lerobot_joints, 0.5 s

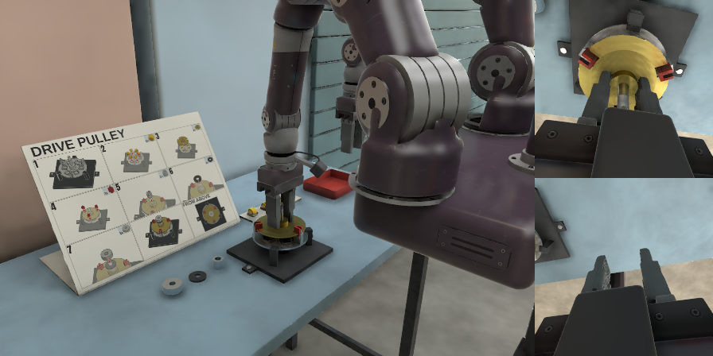R joints 2 14 28 114 -1 24 -2, 374 -203 1037, 0 0 -100, 1 -100 0, 40. L joints -23 35 35 95 1 16 23, 387 47 925, -1 0 -100, 0 -100 0, 33. Torso joints 823. Base. Camera -162 676 1344, 64 -68 -36, -73 -68 0
{"right_j1.pos": 2.4, "right_j2.pos": 13.9, "right_j3.pos": 28.4, "right_j4.pos": 113.9, "right_j5.pos": -0.6, "right_j6.pos": 23.5, "right_j7.pos": -2.3, "right_grip.pos": 43, "left_j1.pos": -23.4, "left_j2.pos": 34.7, "left_j3.pos": 34.7, "left_j4.pos": 95.3, "left_j5.pos": 0.6, "left_j6.pos": 15.8, "left_j7.pos": 23.1, "left_grip.pos": 36, "t1.pos": 823.4, "forward.pos": 0.0, "left.pos": 0.0, "turn_left.pos": 0.0}

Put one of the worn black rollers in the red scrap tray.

{"right_j1.pos": 2.4, "right_j2.pos": 13.8, "right_j3.pos": 28.4, "right_j4.pos": 114.0, "right_j5.pos": -0.6, "right_j6.pos": 23.5, "right_j7.pos": -2.3, "right_grip.pos": 43, "left_j1.pos": -23.6, "left_j2.pos": 31.8, "left_j3.pos": 33.9, "left_j4.pos": 97.0, "left_j5.pos": 0.5, "left_j6.pos": 17.8, "left_j7.pos": 23.3, "left_grip.pos": 0, "t1.pos": 823.5, "forward.pos": 0.0, "left.pos": 0.0, "turn_left.pos": 0.0}
